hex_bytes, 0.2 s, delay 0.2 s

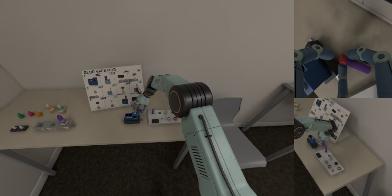R -73 611 520, -47 88 -10, 86 48 17, 25, tips 0 -26 133, 14 9 140, -16 9 140. Camera 1498, 0 69 73, 100 0 0

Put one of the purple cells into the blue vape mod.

80383D772800800800D83800800800800800800800800800
